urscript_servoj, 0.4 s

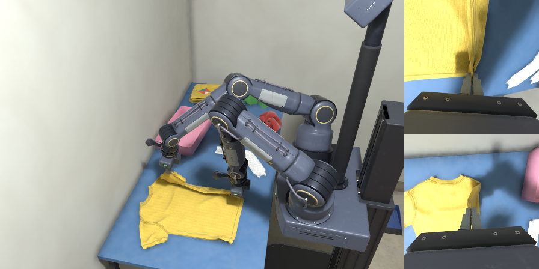R joints -21 76 1 53 -36 59 41, 628 1 129, 15 -15 -98, 0 -99 15, 2. L joints -21 64 -1 120 17 -4 3, 326 -12 50, 0 -31 -95, 0 -95 31, 3. Torso joints 591. Base. Camera 163 1032 1159, 23 -76 -60, -96 -27 -3
servoj([-0.3734, 1.3237, 0.0092, 0.9242, -0.6356, 1.0301, 0.7080]) # right
rq_move(249) # right
servoj([-0.3647, 1.1131, -0.0174, 2.1025, 0.2992, -0.0657, 0.0563]) # left
rq_move(248) # left
set_torso([0.591])
set_base([0.000, 0.000, 0.0000])

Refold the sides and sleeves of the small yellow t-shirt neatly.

servoj([-0.4544, 1.4026, -0.0192, 0.8441, -0.6539, 1.0488, 0.7712]) # right
rq_move(254) # right
servoj([-0.1751, 1.1079, 0.0728, 2.1290, 0.2111, -0.1021, -0.0026]) # left
rq_move(255) # left
set_base([0.000, 0.000, 0.0002])
